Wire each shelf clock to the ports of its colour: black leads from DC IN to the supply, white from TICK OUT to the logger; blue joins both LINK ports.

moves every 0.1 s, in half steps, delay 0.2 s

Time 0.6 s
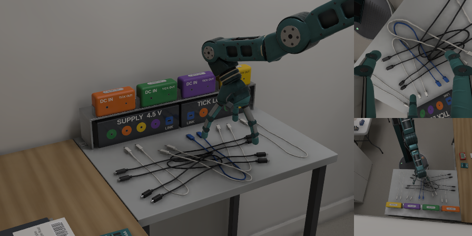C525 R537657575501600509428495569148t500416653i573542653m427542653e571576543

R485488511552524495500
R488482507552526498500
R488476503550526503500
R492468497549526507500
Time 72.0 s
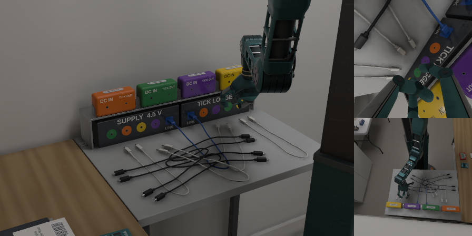C525 R547662632470581551460441570034t500529606i520512652m479512652e559604549

R554524522506500502500
R525516510
hold
R498500498
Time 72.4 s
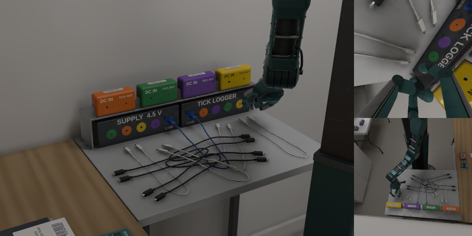C525 R565667639468576556462436566034t500529606i520512652m479512652e565602554

hold
hold
hold
hold
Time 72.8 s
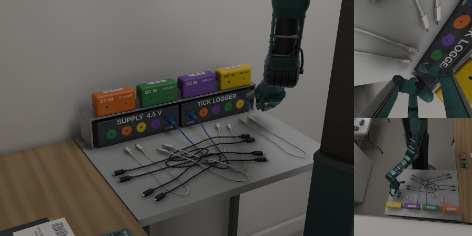C525 R565667639468576556462436567034t500529606i520512652m479512652e565602554

R500500500
Ri497498500m504498500
hold
hold
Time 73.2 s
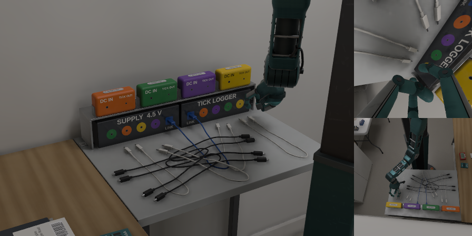C525 R565667639468577556462436567034t500529606i520512652m479512652e565602554

hold
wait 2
R500500500
hold
hold
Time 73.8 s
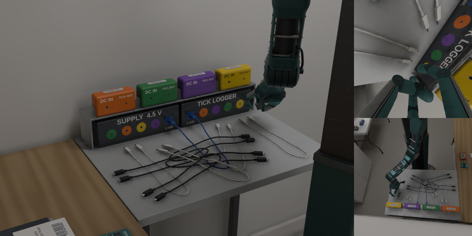C525 R565667639468577556462436567029t500529606i517510652m483510652e565602554

hold
R500518500
R500538500
R500548500
R502544500
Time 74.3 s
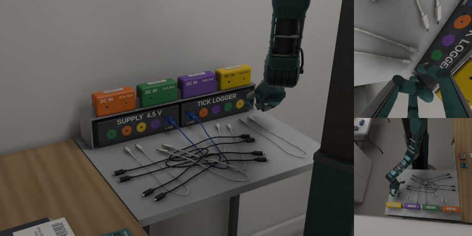C525 R565668639468577556462436567029t500529606i517510652m483510652e565602554

R502538500
R500530500
R500518500
hold
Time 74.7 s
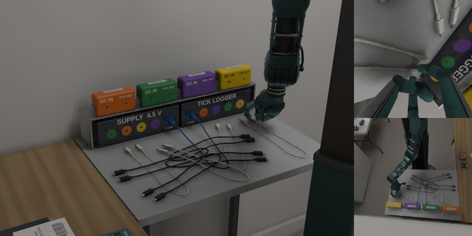C525 R565678639468576556462436566029t500529606i517510652m483510652e566601557

hold
hold
Ri492495500m509495500
Ri484491494m516490494
Ri483490493m517490492
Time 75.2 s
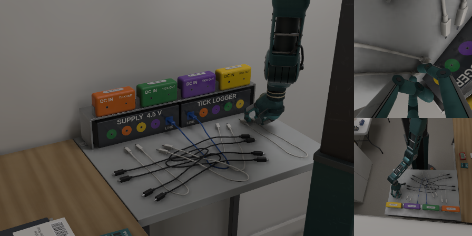C525 R565680639468577556462436567029t500529606i517510652m483510652e566601558

Ri480489487m517490489
Ri480488486
Rm516491490
hold
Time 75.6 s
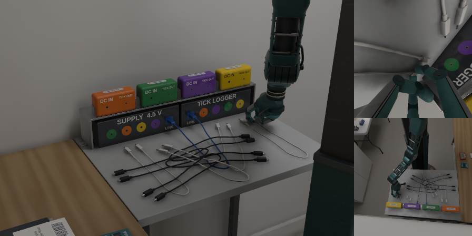C525 R565679639468576556462435566020t500529606i511507652m488507652e566601558

Ri481489487
hold
hold
R503482492
R505458486
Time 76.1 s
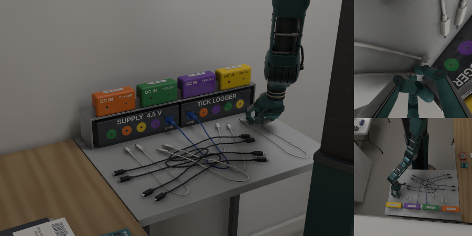C525 R565679639468576556462435566020t500529606i511506651m488507652e566601558

R503426492
R496416502
R485458519
R474512536500500500500
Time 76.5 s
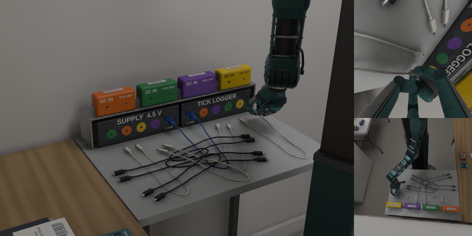C525 R566667638469577556462436567020t500529606i510506651m488507652e565603553

R473536542
R478528538
R487514521
hold
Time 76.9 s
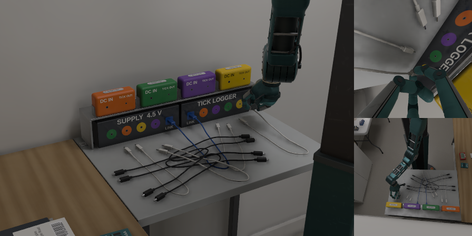C525 R561671645469577556462436567020t500529606i510506651m488507652e564600561

R500500498
hold
hold
hold
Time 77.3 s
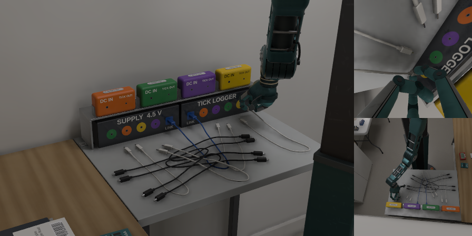C525 R560671646468577556462436567020t500529606i510506651m488507652e564599562

hold
hold
R496498502500506500500
R492496507502512500500
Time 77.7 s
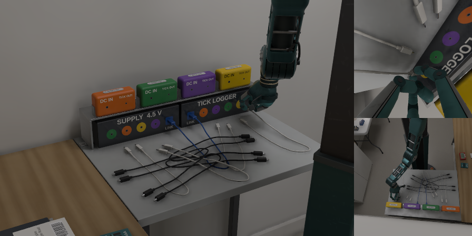C525 R560671646469577556462436567020t500529606i510506651m488507652e564599562

R491496511502510500500
R493500511
hold
R498500502
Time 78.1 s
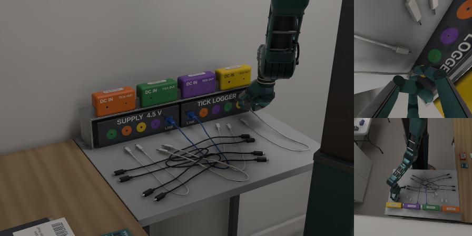C525 R559671648472576558466435568020t500529606i510506651m488507652e563599562

hold
hold
R498500504
R496500506
